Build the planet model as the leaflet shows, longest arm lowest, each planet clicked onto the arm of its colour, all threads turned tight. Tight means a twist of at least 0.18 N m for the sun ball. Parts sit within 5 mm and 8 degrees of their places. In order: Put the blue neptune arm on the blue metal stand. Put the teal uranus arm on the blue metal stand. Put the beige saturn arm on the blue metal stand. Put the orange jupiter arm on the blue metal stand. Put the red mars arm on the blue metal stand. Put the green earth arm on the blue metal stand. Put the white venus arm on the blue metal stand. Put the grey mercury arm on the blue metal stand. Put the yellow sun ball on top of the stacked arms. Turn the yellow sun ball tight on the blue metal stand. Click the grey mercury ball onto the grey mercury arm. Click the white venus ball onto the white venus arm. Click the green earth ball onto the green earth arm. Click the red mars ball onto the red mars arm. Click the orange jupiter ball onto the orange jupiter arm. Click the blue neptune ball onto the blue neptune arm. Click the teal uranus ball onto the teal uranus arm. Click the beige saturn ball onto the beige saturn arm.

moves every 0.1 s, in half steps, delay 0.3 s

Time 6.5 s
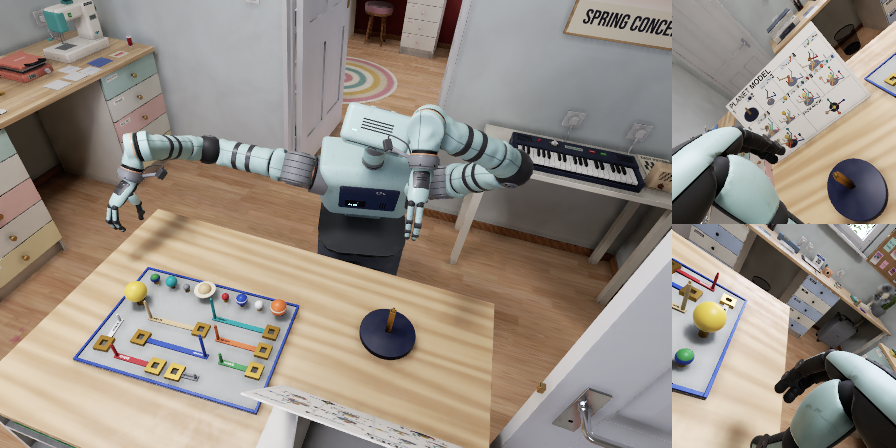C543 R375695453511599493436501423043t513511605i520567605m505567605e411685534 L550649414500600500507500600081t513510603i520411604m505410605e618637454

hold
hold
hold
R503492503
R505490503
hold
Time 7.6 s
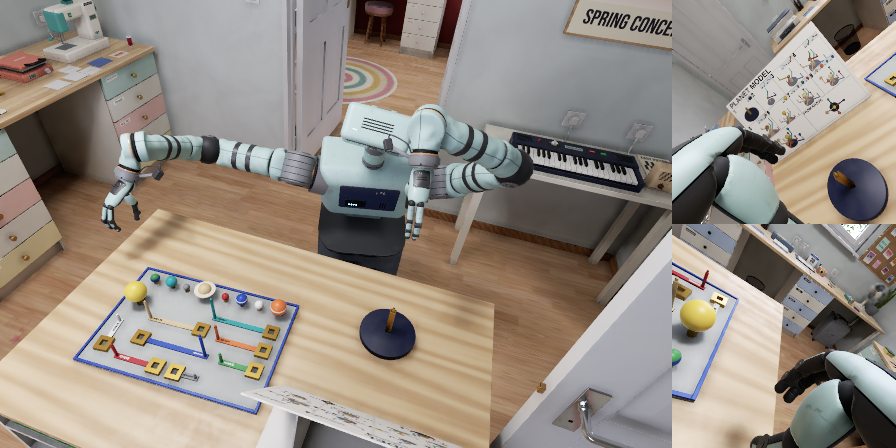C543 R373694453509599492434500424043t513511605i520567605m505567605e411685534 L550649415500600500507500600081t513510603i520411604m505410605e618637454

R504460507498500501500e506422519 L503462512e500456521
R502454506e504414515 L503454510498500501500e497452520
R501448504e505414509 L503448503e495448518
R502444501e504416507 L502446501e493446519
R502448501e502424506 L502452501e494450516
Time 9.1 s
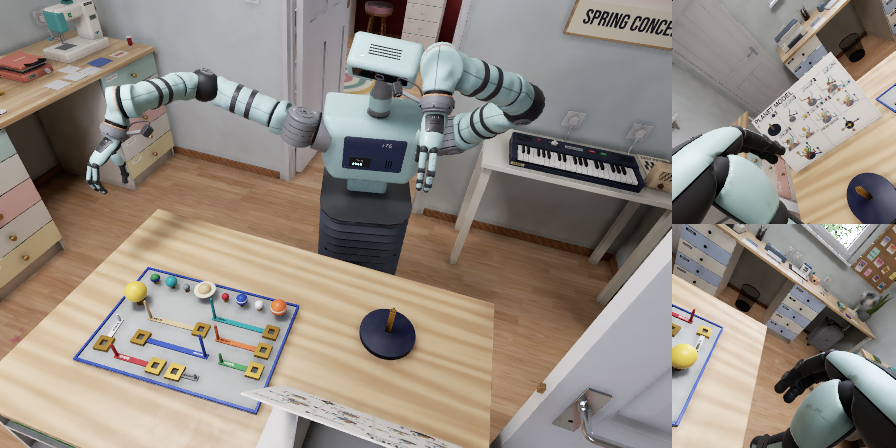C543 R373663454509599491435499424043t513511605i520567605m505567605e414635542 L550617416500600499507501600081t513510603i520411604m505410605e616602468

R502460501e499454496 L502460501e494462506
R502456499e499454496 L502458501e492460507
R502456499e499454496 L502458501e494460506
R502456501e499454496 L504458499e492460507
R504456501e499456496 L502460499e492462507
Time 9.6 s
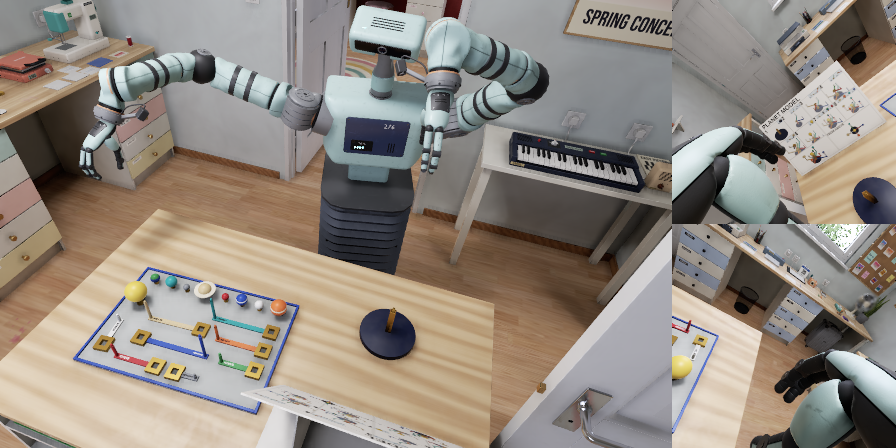C543 R373652454509599491434499424043t513511605i520567605m505567605e413622543 L550606416500600499507501600081t513510603i520411604m505410605e615591471

R504458501e499458496 L504460501500500500500e491464505
R502460501500500500500e499460496 L504462501e493466504
R502464501e498462494 L502466499e494468502
R502470499e499462496 L502474499e496468501
R502480499e499472496 L502482501e498478499
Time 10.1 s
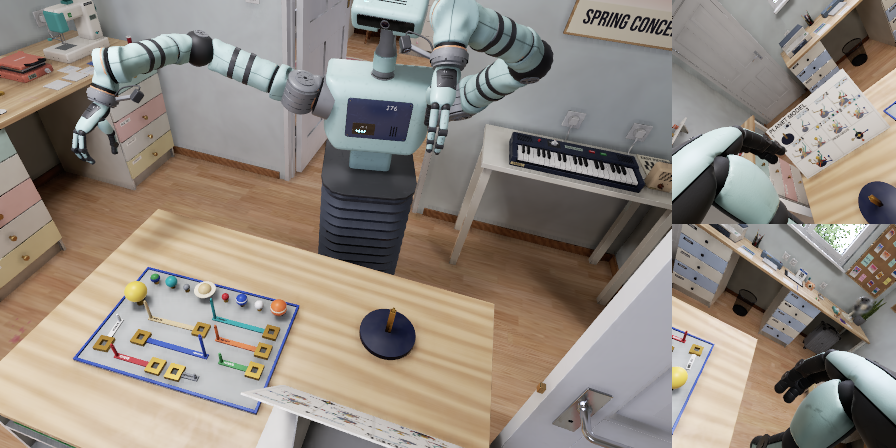C543 R373641453509599491434499424043t513511605i520567605m505567605e413609542 L550595415500600500507500600081t513510603i520411604m505410605e613580473

L504492501
hold
L502496501502500501500
hold
hold
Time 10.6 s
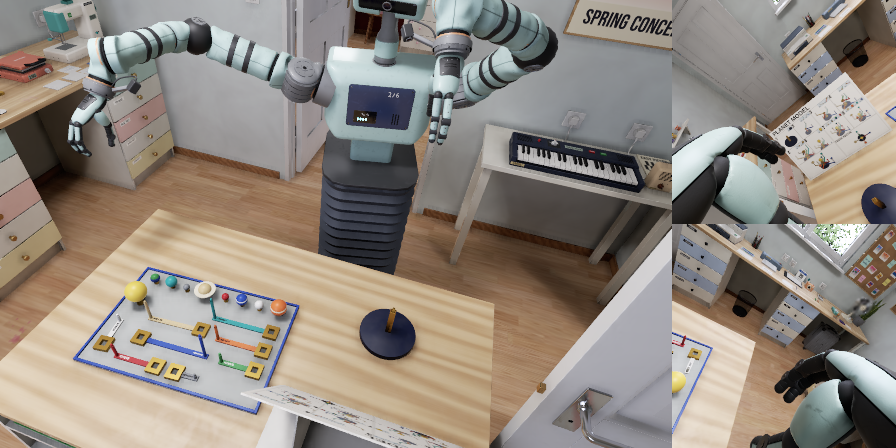C543 R373637453509599491435500424043t513511605i520567605m505567605e413601542 L550591415500600499507501600081t513510603i520411604m505410605e613573473

hold
B500496507
B500489521
R499498502502500499500 B500481536
B500474549
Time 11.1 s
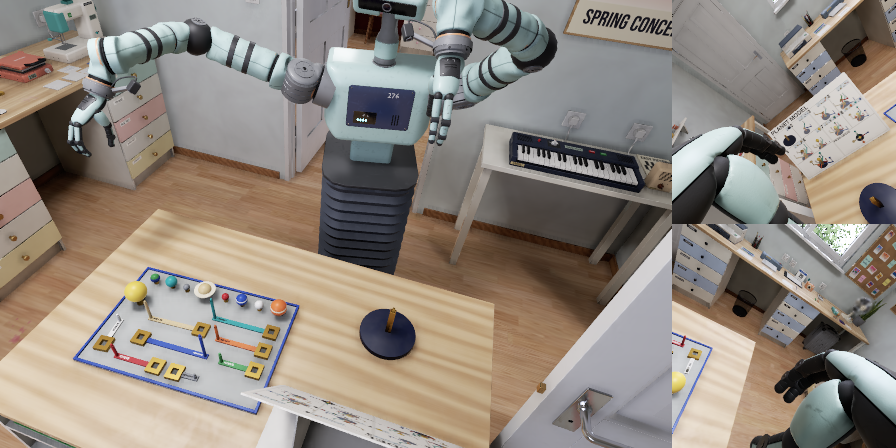C543 R373636452509599491435499424043t513511605i520567605m505567605e413601541 L551591415500600501507499600081t513510603i520411604m505410605e613573474

B500469559
B501465566
R500496502 B501463569
B501464568
B501467562
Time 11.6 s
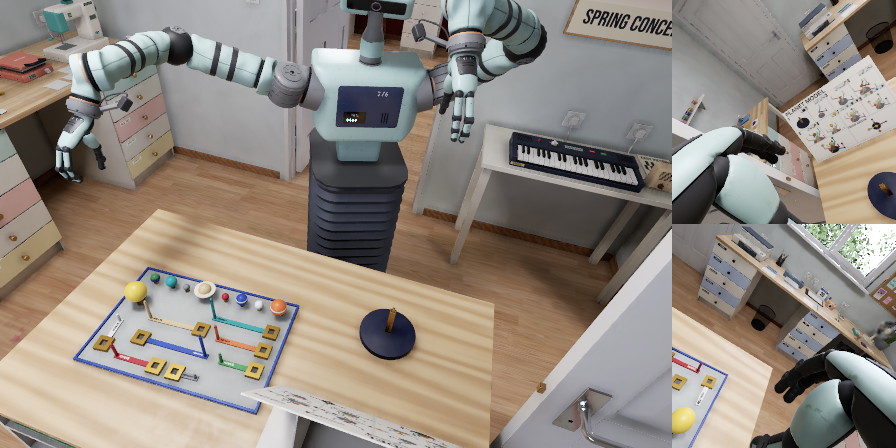C543 R378636425511599494449500414043t513511605i520567605m505567605e404601523 L559591418500600501490499599081t513510603i520411604m505410605e611573485

B501472554
B500478542
B500485528
B500494513
hold
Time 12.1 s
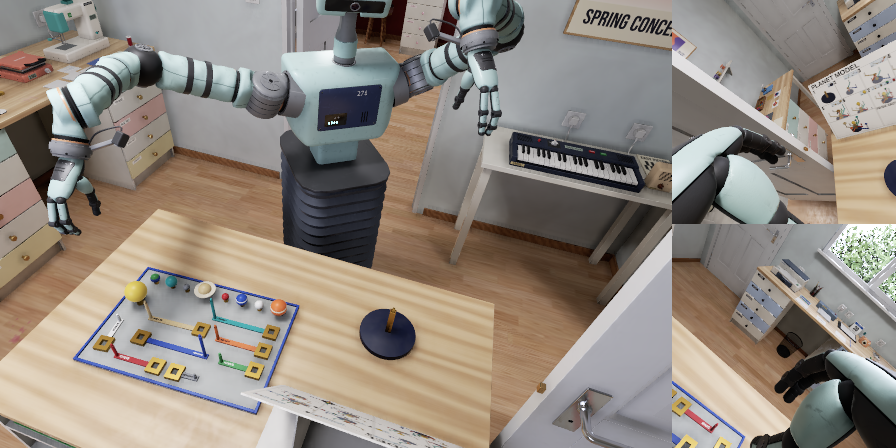C543 R393637389512599497470501405043t513511605i520567605m505567605e395601489 L570591424500600501467499594081t513510603i520411604m505410605e606574502

hold
hold
hold
hold
R498520502 L507520507500502500500
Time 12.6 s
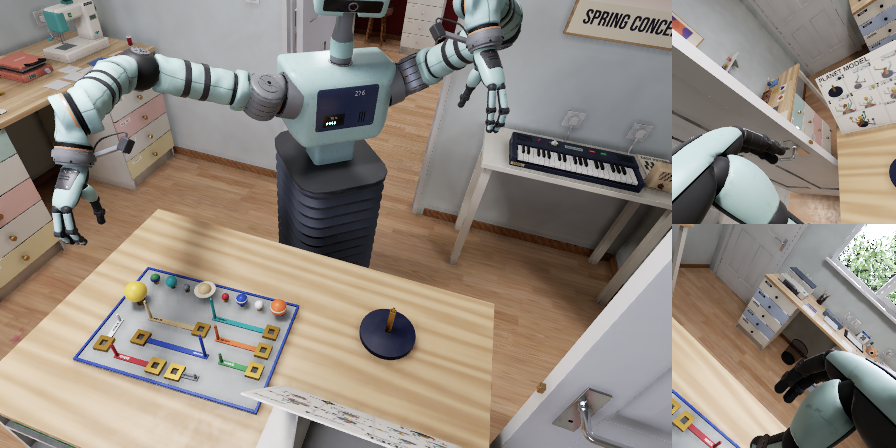C543 R397636385512599497474500404043t513511605i520567605m505567605e394601482 L574591427499600500464499593081t513510603i520411604m505410605e605573506

R502544502 L522546517500504500500
R505570505 L536574528500506500500
R508592503 L546594531500508500500
R504602503 L546602533500508502500
R500606502 L544606533500508500500
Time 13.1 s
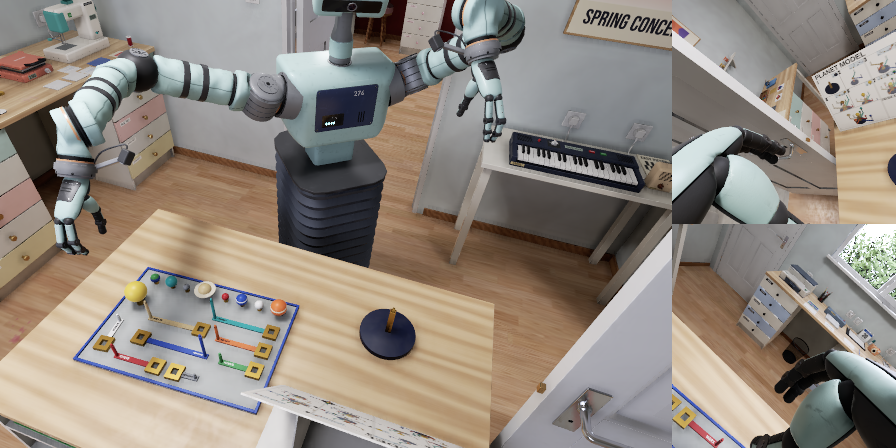C543 R396644384512599497473500404043t513511605i520567605m505567605e394602482 L575598428500600500466500594081t513510603i520411604m505410605e609576507

R500604502 L542608531502510500500
R500600502 L542606531502510500500
R502596502 L544606533502508500500
R502592502 L545606535500508500500
R502586502 L547606535500508500500
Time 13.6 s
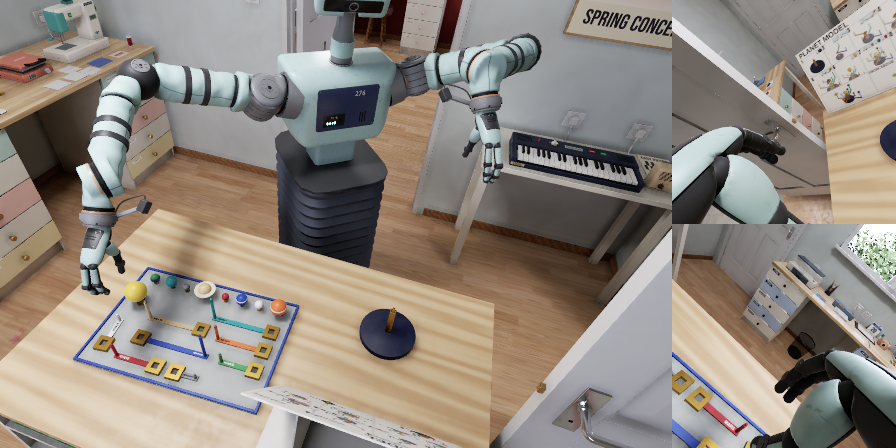C543 R397673384512599497474501404043t513511605i520567605m505567605e394606479 L587628436500600500474500596081t513510603i520411604m505410605e627590516

R501584504 L546606533500508500500
R502584502 L544606531500510500500
R500582502 L544608533500510502500
R500564502e511536477 L544608533500508502500
R500542502e511522479 L544606533500508500500
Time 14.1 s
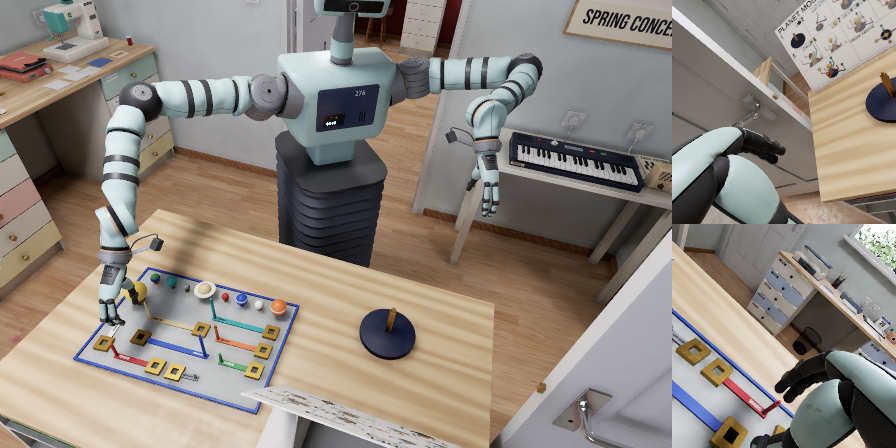C543 R397699384512599497474501404043t513511605i520567605m505567605e396616471 L600658444501600500482500598081t513510603i520411604m505410605e639605527

R500520502e508514489 L544602533500508500500e506528517
L542596531500508500500e507538521
L531572523500506500500
L522550517500504500500
R500496502 L511522510
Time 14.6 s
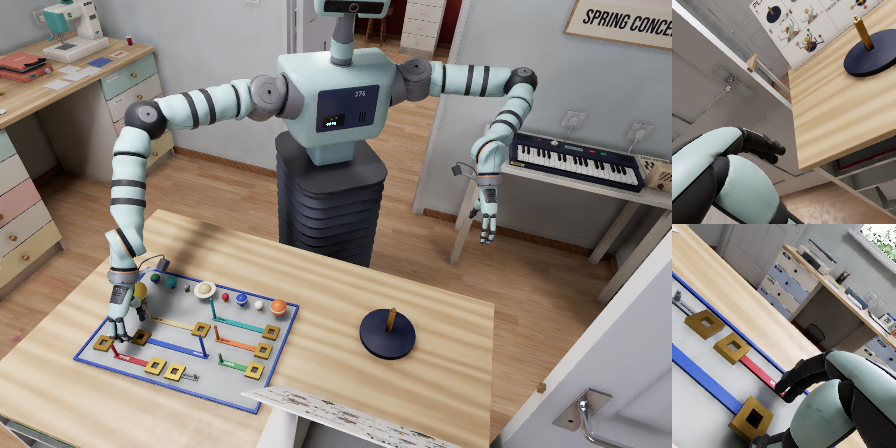C543 R397713384512599497474501404043t513511605i520567605m505567605e398625466 L611688452500600500490500600081t513510603i520411604m505410605e644618536

L503504505
hold
hold
hold
hold
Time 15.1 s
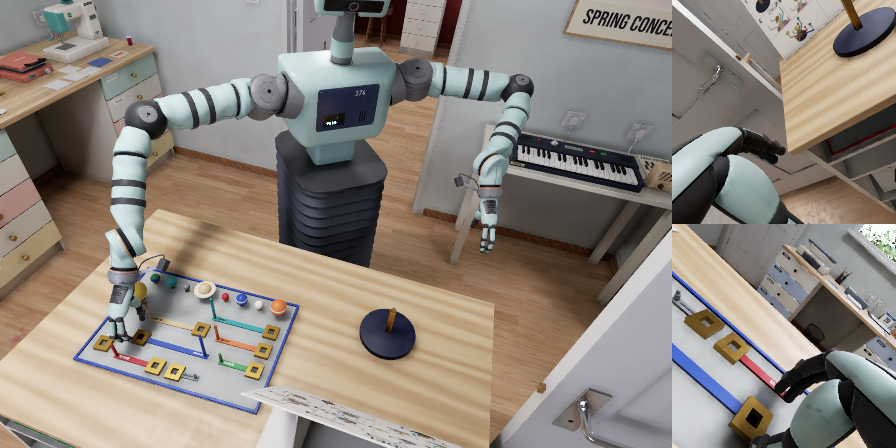C543 R397713384512599497473500404043t513511605i520567605m505567605e398625466 L615698455500600500493500600081t513510603i520411604m505410605e645624539

L502496502
L501494504
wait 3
R502508502
R502520502
R502522502498500500500
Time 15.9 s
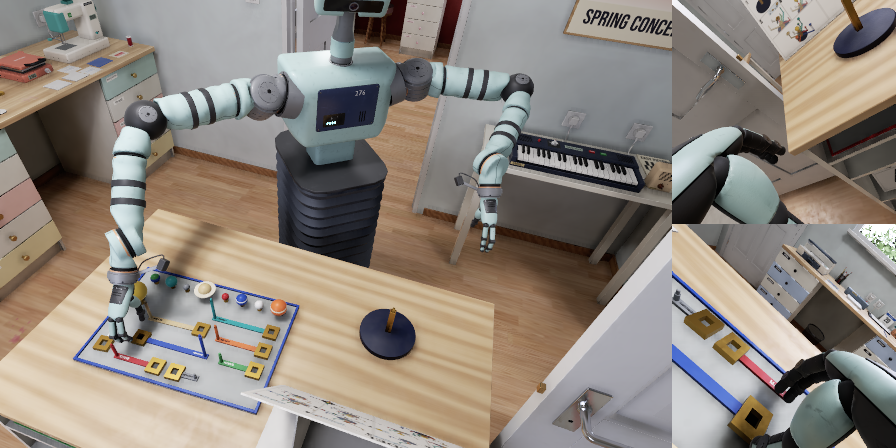C543 R397713384512599497473500404043t513511605i520567605m505567605e398625466 L615697455500600500493500600081t513510603i520411604m505410605e645624540

R502520502
R500516502
R502512502
R502504502
hold
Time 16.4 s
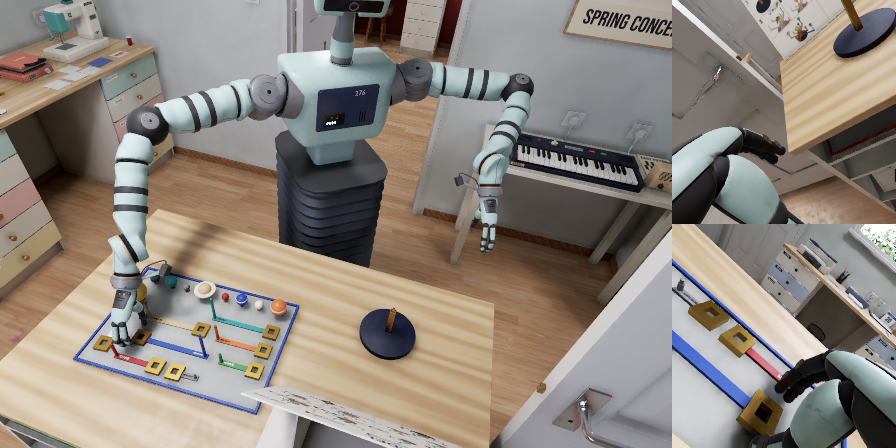C543 R397718384512599496474500404043t513511605i520567605m505567605e399628465 L615697455500600500493500600081t513510603i520411604m505410605e645624540

hold
Rt500504500i500498500m500497500
Rt500506500i500495500m500495500
Rm500495500
Rt500505500i500495500m500495500
Rt500504500i500496500m500495500
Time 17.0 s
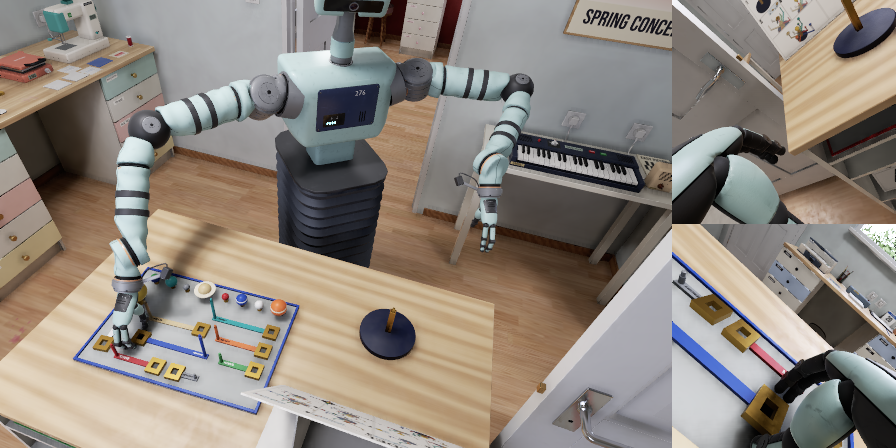C543 R397720384512599496473500404041t513512605i520566605m505566605e400629464 L615697455500600500493500600081t513510603i520411604m505410605e645624540

Rt500504500i500496500m500495500
Rt500503499i500499500m500498499
Rt501511497i500496499m500496498
Rt501518495i499493498m500493497
Rt501519495i499492498m500492497
Ri499491498m500490497
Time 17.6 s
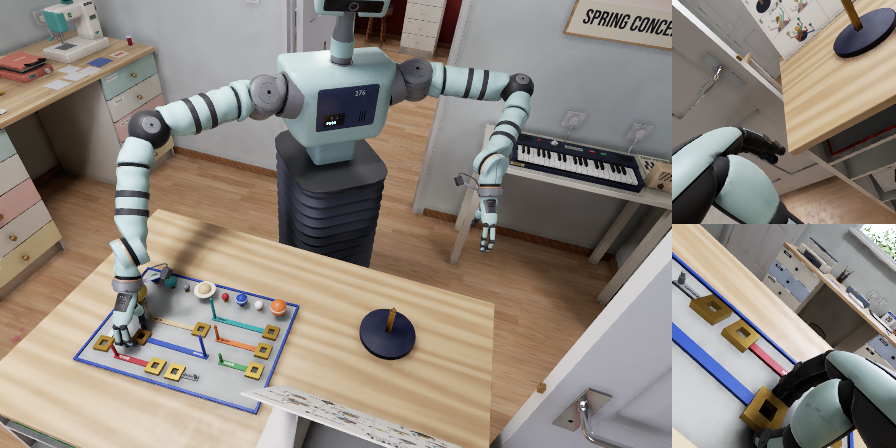C543 R397720384512599496473500404031t513517605i520561605m505560605e400629464 L615697455500600500493500600081t513510603i520411604m505410605e645624540

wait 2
R502470502
R502440502
R503418505
R507404507500494500500
R521408511500476500500
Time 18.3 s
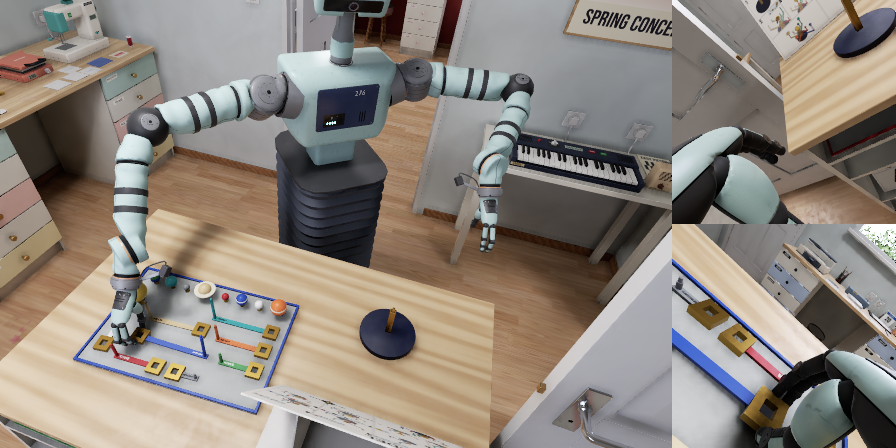C543 R397716384512599496473500404029t513519604i520560605m506560605e399628465 L615697455500600500493500600081t513510603i520411604m505410605e645624540

R536422517502458498500 L502498502
R547444521502442498500
R553462522500432498500
R558476521500430498500
R558484521500430498500
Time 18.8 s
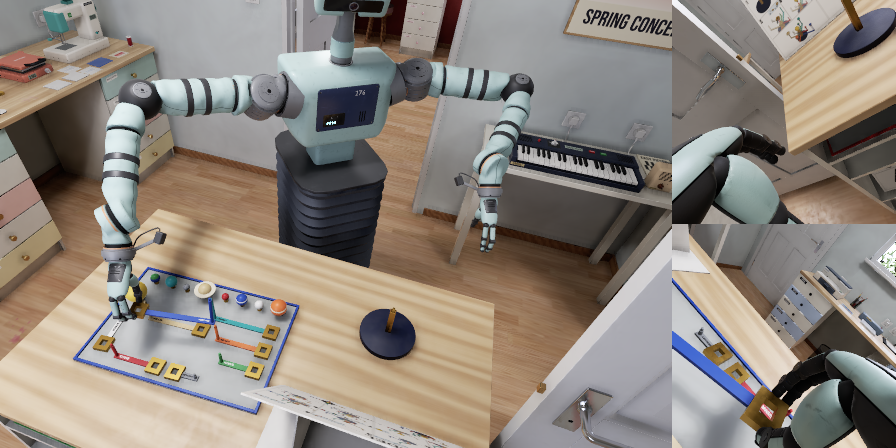C543 R402695386512599500495500400029t513519604i520560605m506560605e395615472 L615697455500600500493500600081t513510603i520411604m505410605e645624540

R557488523500428498500
R557488525500428498500t502518495m499491497
R557490525500430498500
R559490525500430498500
R559490525500430498500
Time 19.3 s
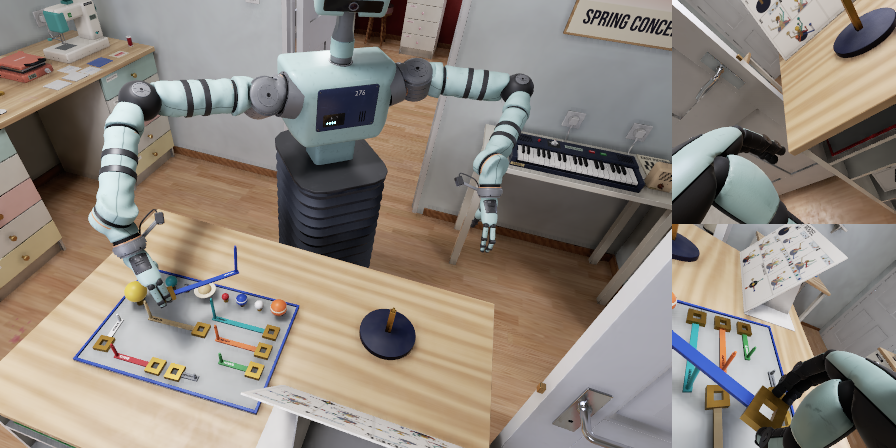C543 R418690393509599508563500422029t513519604i520560605m506560605e395617472 L615697455500600500493500600081t513510603i520411604m505410605e645624539

R557490525500430500500e517540468 Le500500500
R557490523502430500500e521550469
R555490524502430500500e528540460
R557492525502430498500e532534462
R557488525500432498500e534526461
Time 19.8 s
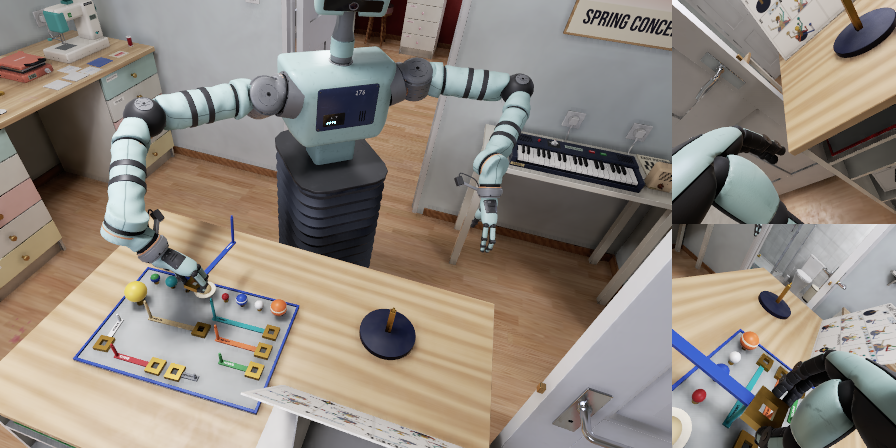C543 R432688398503599511596500471029t513519604i520560605m505560605e398623467 L615697455500600500493500600081t513510603i520411604m505410605e645624540

R551492522500440500500e534518465
R542492518500450500500
R528494514502464500500
R517494511502480500500
R509496507500490500500
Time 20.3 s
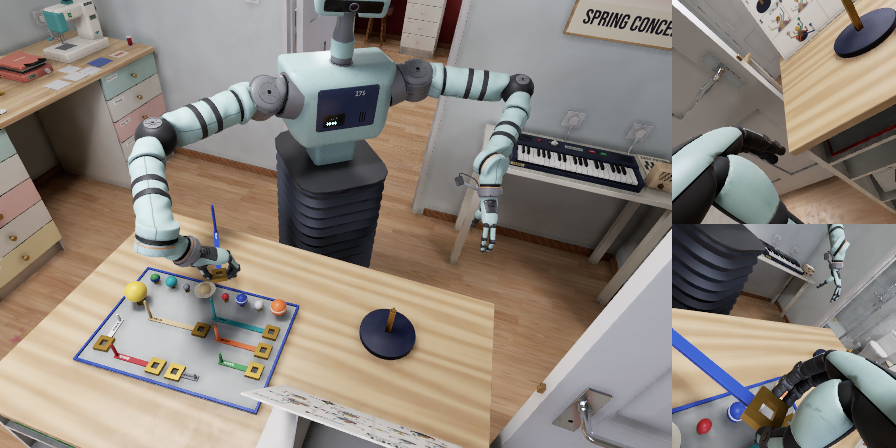C543 R446686404496599511595500531029t513519604i520560605m505560605e405631458 L615697455500600500493500600081t513510603i520411604m505410605e645624540

hold
hold
B500500501
B500499507
B501499517
R500496502 B501498529
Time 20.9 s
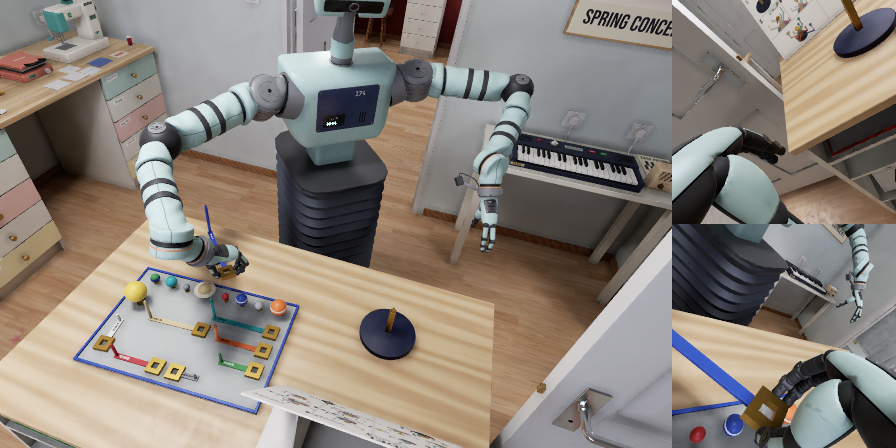C543 R449686405494599511590500545029t513519604i520560605m505560605e408632455 L615697455500600500493500600081t513510603i520411604m505410605e645624540

B501498541
B502497551
B502496560
B502496567
B503496571
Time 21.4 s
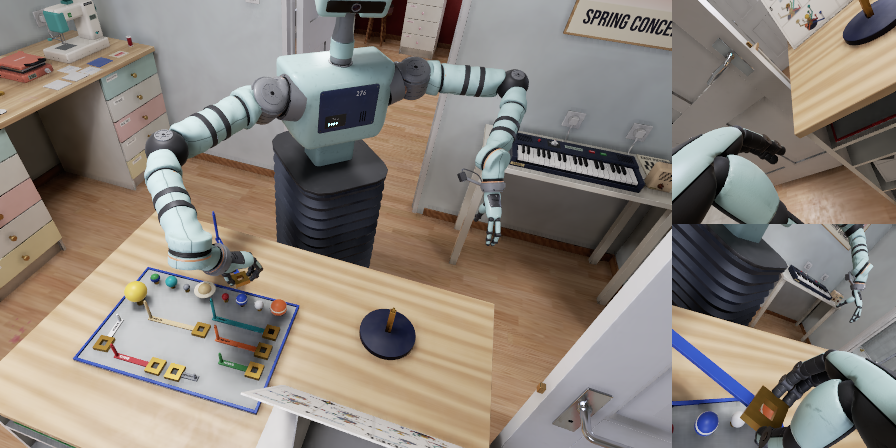C543 R460686399493599511585500552029t513519604i520560605m505560605e416632446 L622697464500600500484500599081t513510603i520411604m505410605e644624551

B503496575
B503496576
B503496574
B502496571
B502496566
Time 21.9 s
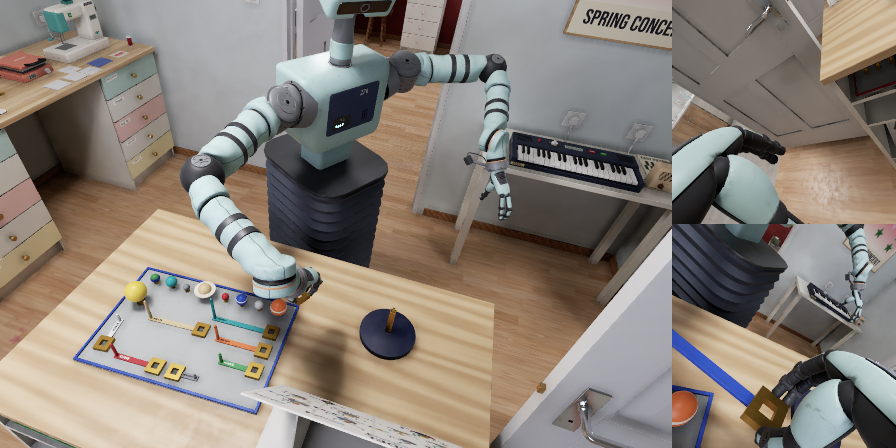C543 R497686389491599509569500572029t513519604i520560605m505560605e442632422 L637697493500600500459500591081t513510603i520411604m505410605e636624582

B502496558
B502497549
B502498539
B501498528
B500499515
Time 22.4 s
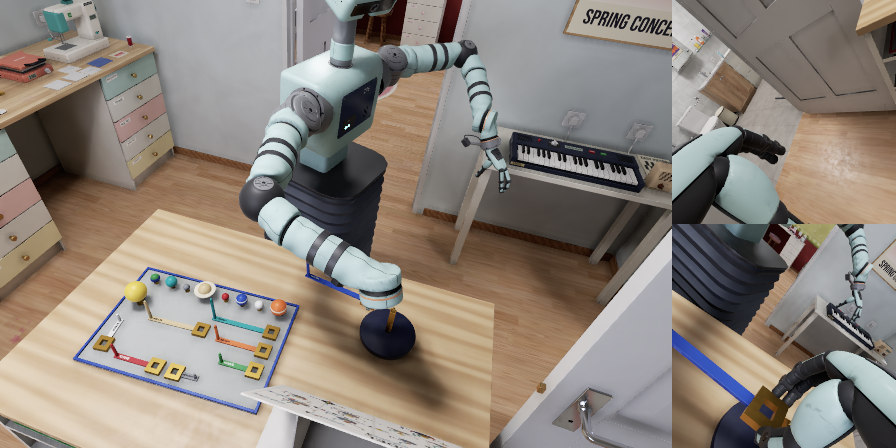C543 R538686389489599506547500588029t513519604i520560605m505560605e478632405 L644697527500600500436500577081t513510603i520411604m505410605e617624614

hold
hold
hold
hold
hold
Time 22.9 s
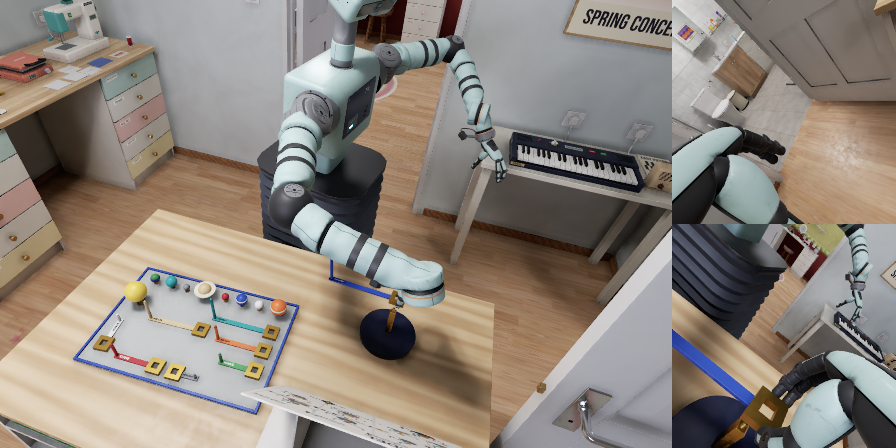C543 R549686391488599505540500592029t513519604i520560605m505560605e486632403 L644697536500600500430500572081t513510603i520411604m505410605e613624620

R499506501500498500500
R496514501
R494516500500498500500
R497514500500498500500
R497506500500498500500
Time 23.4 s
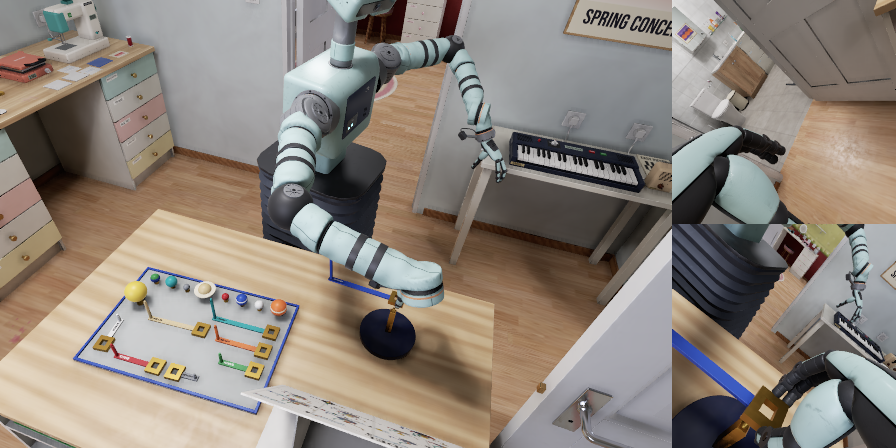C543 R549687390488599505540500592029t513519604i520560605m505560605e486633403 L644697536500600500430500572081t513510603i520411604m505410605e613624620

hold
hold
R498496504
hold
R499498501
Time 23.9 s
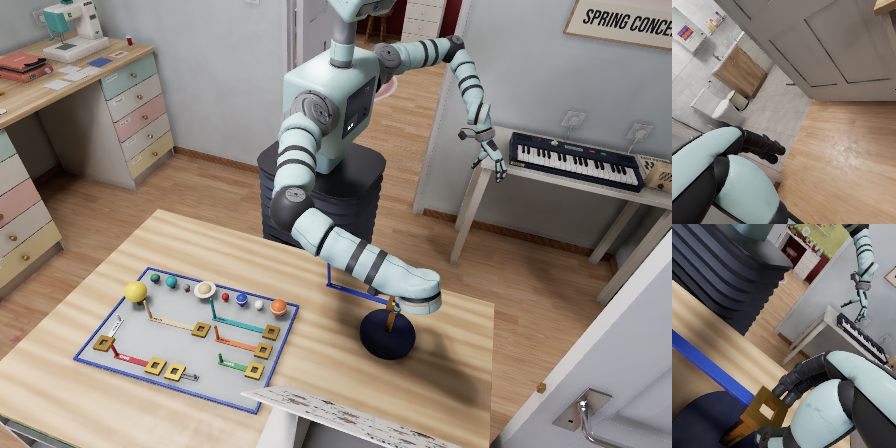C543 R548690390488599505538500592029t513519604i520560605m505560605e486635403 L644697536500600500430500572081t513510603i520411604m505410605e613624620

R500504503504496504500
R501508504506492510500
R503514503506494510500
R503518503505496509500
R500518503
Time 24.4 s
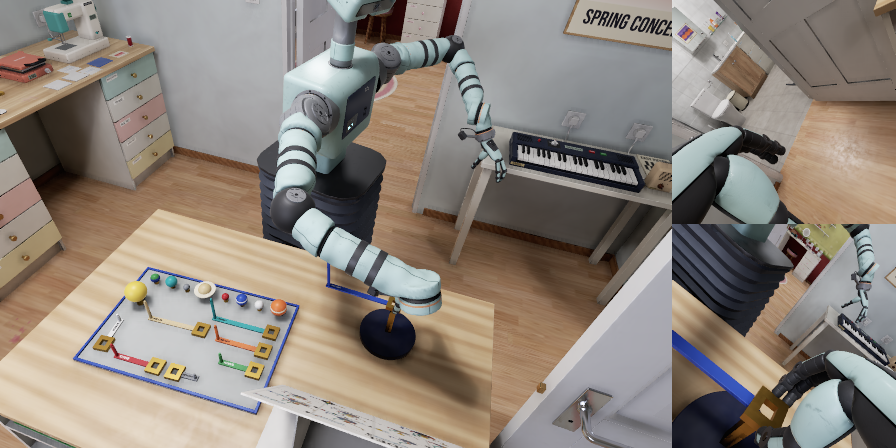C543 R548691390487599506537499593029t513519604i520560605m505560605e488635403 L644697536500600500430500572081t513510603i520411604m505410605e613624620

R497516503
R497514503
R499512501
R499506501
hold
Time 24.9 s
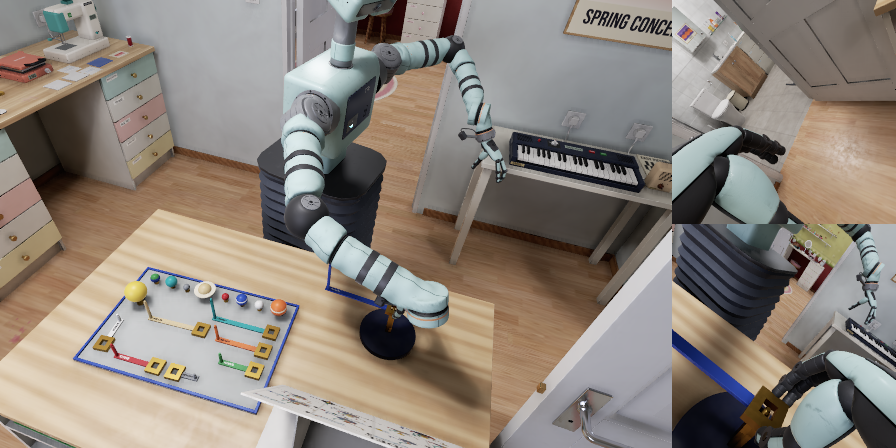C543 R548697390481598509534498594029t513519604i520560605m505560605e493639403 L644697536500600500431500572081t513510603i520411604m505410605e613624620

hold
R497512503
R497530503
R500538503
R499540501
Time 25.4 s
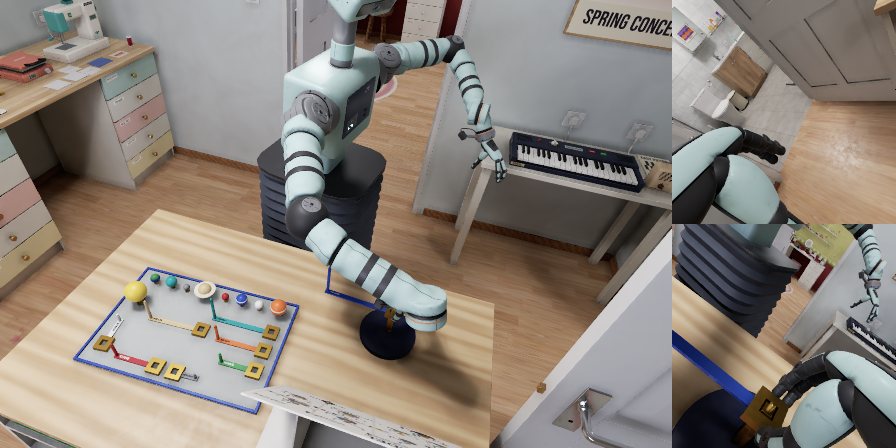C543 R548699390481598509534498594029t513519604i520560605m505560605e494640404 L644697536500600500430500572081t513510603i520411604m505410605e613624620

R499540501
R499538501
R498534504e514530509
R498528504e512530511
R499516501
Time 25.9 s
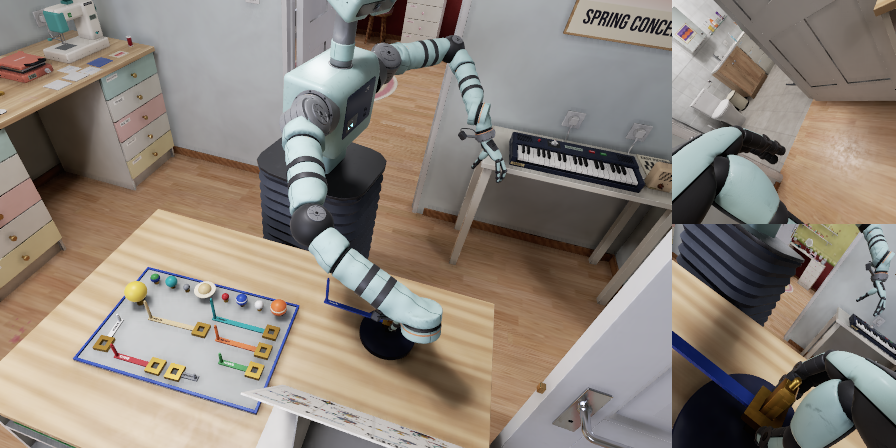C543 R548710390481598510534498594029t513519604i520560605m505560605e497647405 L644697536500600500430500572081t513510603i520411604m505410605e613624620

hold
hold
Rt500513497i499493498m500493498
Rt500505499i500498499m500498499
Rt500499500i500501500m500501500
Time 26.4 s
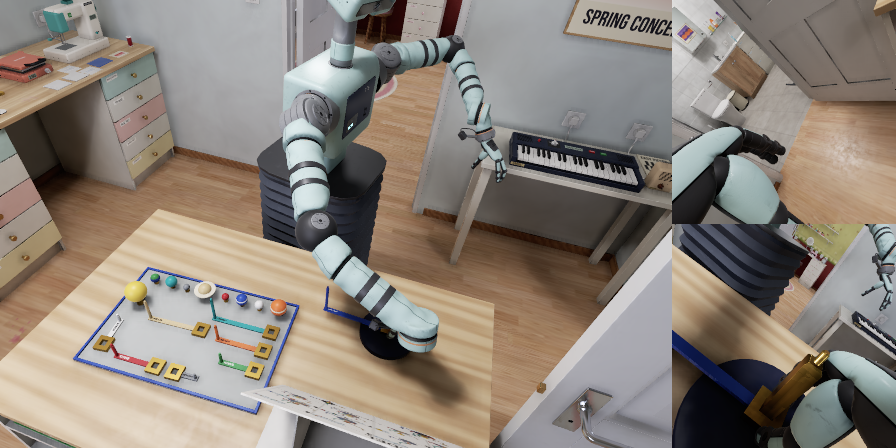C543 R548716391481598509534498594029t513519604i520560605m505560605e499652407 L644697536500600500430500572081t513510603i520411604m505410605e613624620

Rt500499500i500501500m500501500
Rt500498500i500502500m500502500
Rt500498500i500502500m500502500
Rt500495500i500505500m500505500
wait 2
Rm500502500
R499494501
R499472501
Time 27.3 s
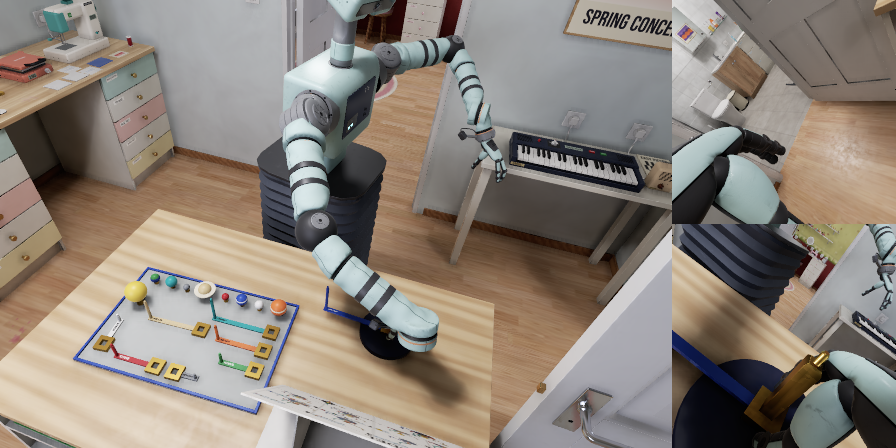C543 R548716390481598509534498594040t513513604i520566605m505566605e499652407 L644697536500600500431500572081t513510603i520411604m505410605e613624620

R499446501
R501426501500510500500
R504418499500524497500
R509432498500542494500
R514452495502556493500
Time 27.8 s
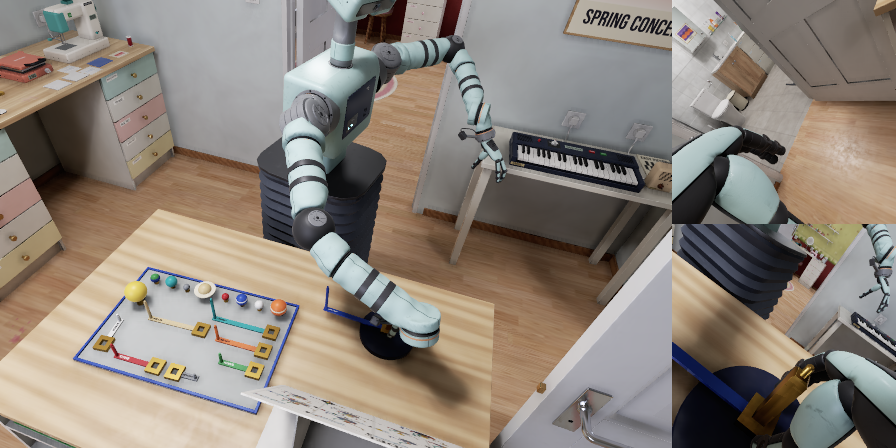C543 R549711390481598509534498594043t513512604i520567605m505567605e497649406 L644697536500600500431500572081t513510603i520411604m505410605e613624620

R516466494502564493500
R516474494500568492500e439472501
R517480495498568491500
R519482494496568493500
R519480494496568493500
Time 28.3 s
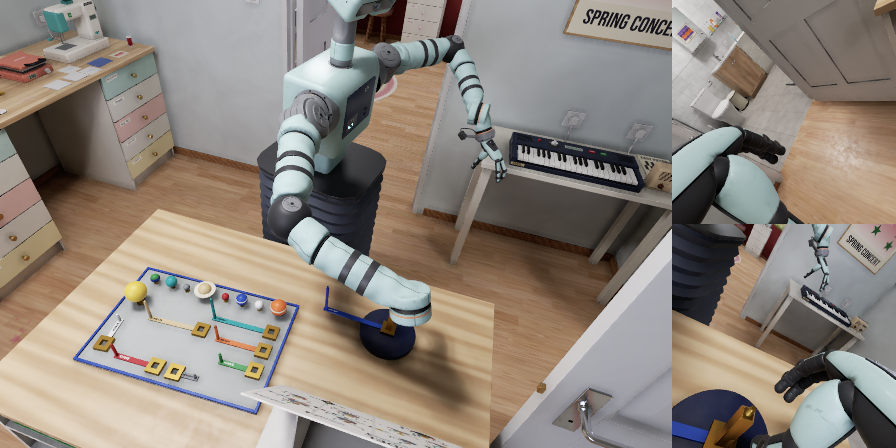C543 R553695389491598516574496567043t513512604i520567605m505567605e480638404 L644697536500600500431500572081t513510603i520411604m505410605e613624620

R517482495493568493500
R517484495492570494500
R519484497493570495500
R519484497493564495500
R518484500493560495500
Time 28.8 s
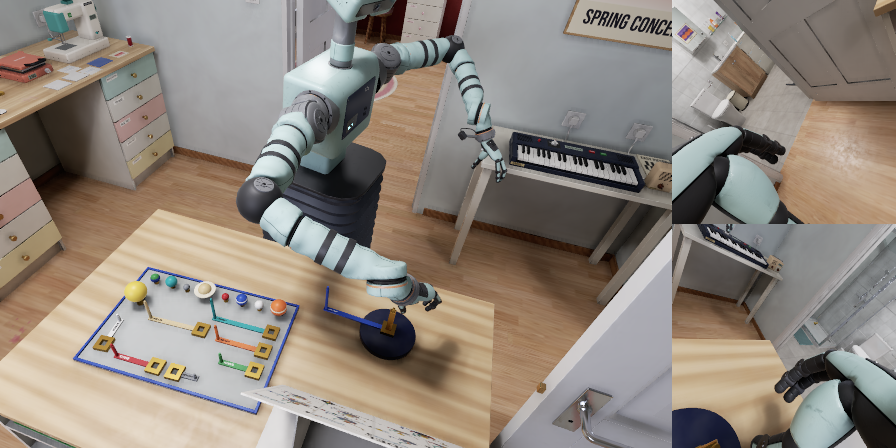C543 R558691387505599513598493516043t513512604i520567605m505567605e470630405 L644697536500600500431500572081t513510603i520411604m505410605e613624620

R518482500493560495500
R520482498492564497500
R520484496492568500500
R522484494490570501500
R523486496490564501500
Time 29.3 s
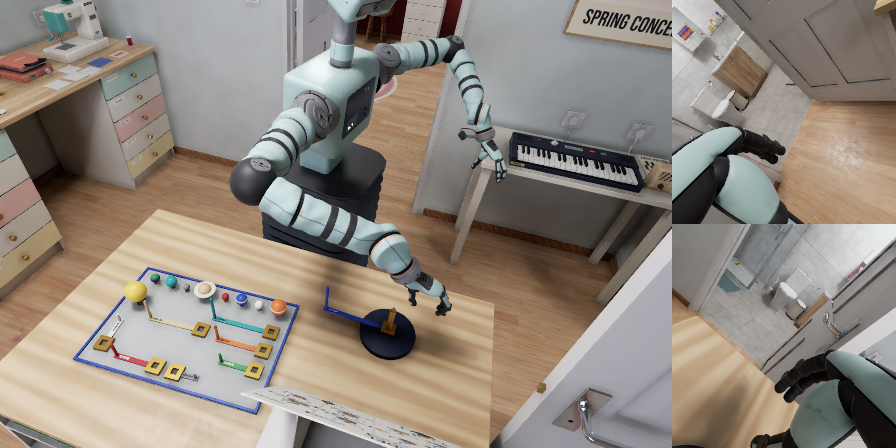C543 R563687386512599501590490457043t513512604i520567605m505567605e468621406 L644697536500600500430500572081t513510603i520411604m505410605e613624620

R519492497491556502500e563532490
R511506498494540502500e551528495
R506520500496520501500
R501518501499508501500
R497510503
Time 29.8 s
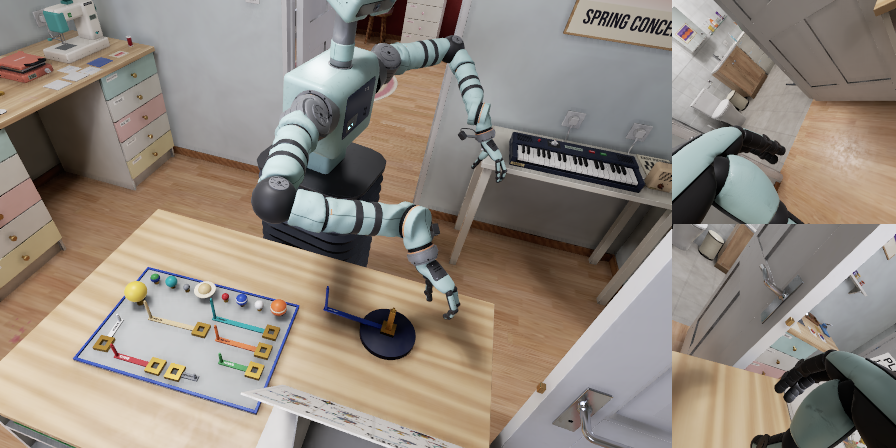C543 R569684384509599488550485414043t513512604i520567605m505567605e480629403 L644697536500600500430500572081t513510603i520411604m505410605e613624620

hold
R497498500499500501500
hold
hold
B500500496
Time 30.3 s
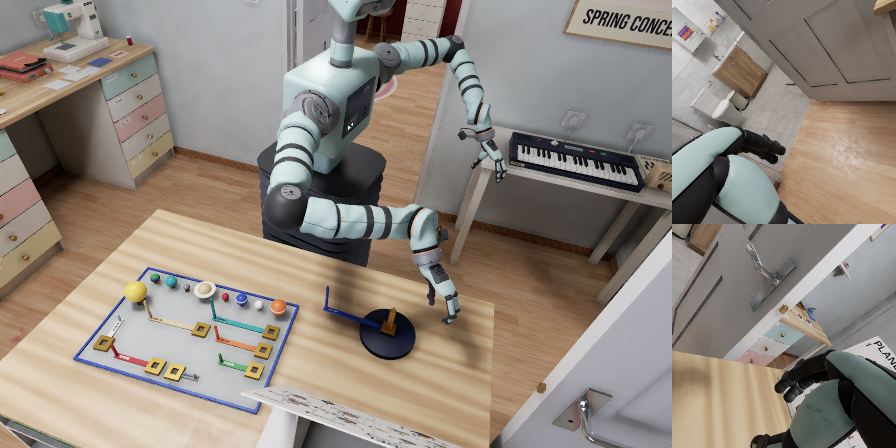C543 R570688384507599486541484410043t513512604i520567605m505567605e484633403 L644697536500600500430500572081t513510603i520411604m505410605e613624620

B501501487
B502503475
B502504462
B503505451
B504505442
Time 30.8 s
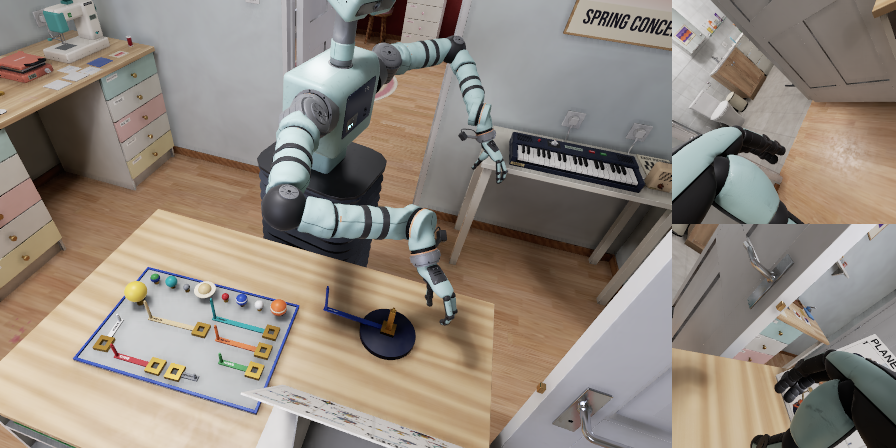C543 R567688383506599485540484410043t513512604i520567605m505567605e482633403 L644697534500600500432500573081t513510603i520411604m505410605e615624618

B505506435
B505507430
B505507426
B505507425
B505507425
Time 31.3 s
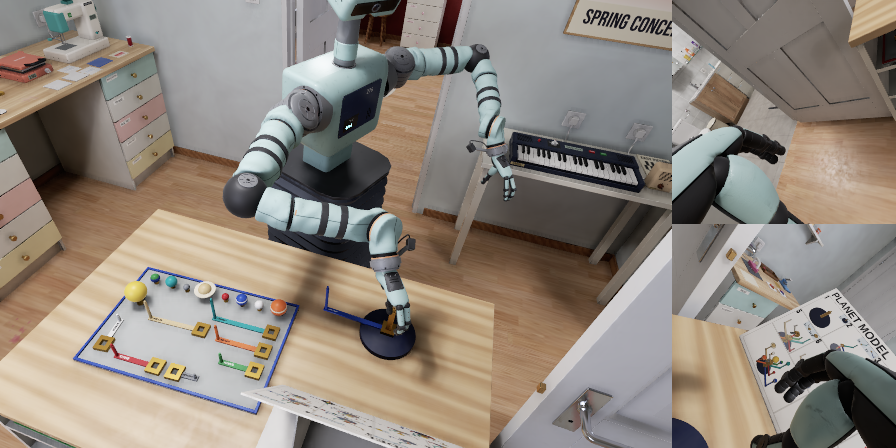C543 R540688376503599484521484404043t513512604i520567605m505567605e460633412 L644697509500600500447500585081t513510603i520411604m505410605e632624597

B505507428
B504506434
B504505441
B503505449
B502504460
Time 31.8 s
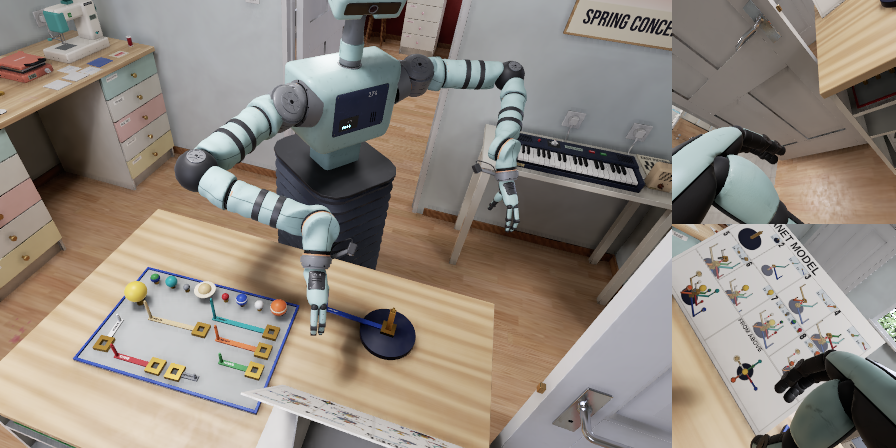C543 R498688375499599484494484401043t513512604i520567605m505567605e432633433 L636697473500600500473500596081t513510603i520411604m505410605e648624562

B502503472
B501502483
hold
hold
hold
